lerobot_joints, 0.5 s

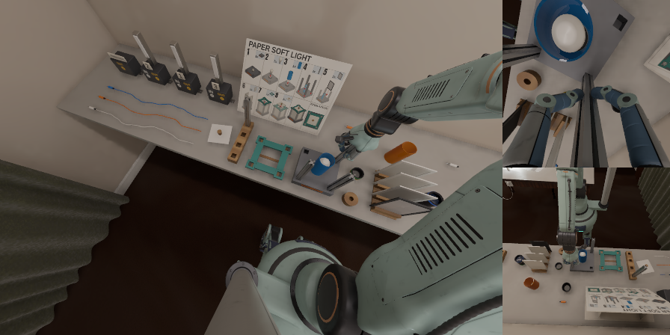R joints 0 21 115 0 36 0, 425 -3 129, 0 -1 -100, 100 0 0, 16, tips 0 -13 146, 15 8 146, -15 9 147. Torso joints 278. Base. Camera 24 231 702, 34 13 -93, 37 -93 0
{"j1.pos": 0.2, "j2.pos": 20.8, "j3.pos": 114.9, "j4.pos": -0.5, "j5.pos": 36.3, "j6.pos": 0.3, "grip.pos": 11, "thumb_x.pos": 0.0, "thumb_y.pos": -13.2, "thumb_z.pos": 145.9, "index_x.pos": 15.2, "index_y.pos": 8.2, "index_z.pos": 146.5, "middle_x.pos": -15.0, "middle_y.pos": 8.6, "middle_z.pos": 146.7, "t1.pos": 278.3, "forward.pos": 0.0, "left.pos": 0.0, "turn_left.pos": 0.0}

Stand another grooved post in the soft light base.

{"j1.pos": 0.2, "j2.pos": 22.2, "j3.pos": 115.1, "j4.pos": -0.5, "j5.pos": 34.6, "j6.pos": -0.2, "grip.pos": 1, "thumb_x.pos": 0.0, "thumb_y.pos": -5.2, "thumb_z.pos": 141.9, "index_x.pos": -4.8, "index_y.pos": 4.2, "index_z.pos": 137.5, "middle_x.pos": 4.8, "middle_y.pos": 2.1, "middle_z.pos": 136.6, "t1.pos": 278.3, "forward.pos": 0.0, "left.pos": 0.0, "turn_left.pos": 0.0}
